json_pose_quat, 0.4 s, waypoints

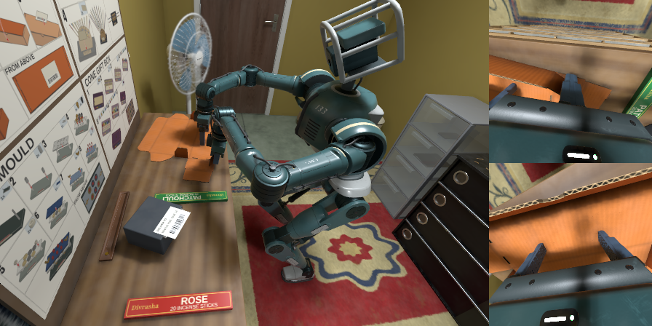R 524 -127 15, 1 0 -100, 10 100 0, 100. L 466 64 33, 9 -9 -99, 9 99 -9, 0. Base. Camera 463 786 634, -11 -76 -64, -99 5 11
{"right": {"position": [0.524, -0.127, 0.015], "rotation": [0.006, 0.048, 0.999, 0.001], "gripper": 0.100}, "left": {"position": [0.466, 0.064, 0.033], "rotation": [0.047, 0.044, 0.997, -0.045], "gripper": 0.000}, "base": [0.000, 0.000, 0.000]}

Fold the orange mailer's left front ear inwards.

{"right": {"position": [0.524, -0.127, 0.005], "rotation": [0.005, 0.046, 0.999, 0.009]}, "left": {"position": [0.501, 0.040, 0.034], "rotation": [0.048, 0.044, 0.997, -0.041]}}
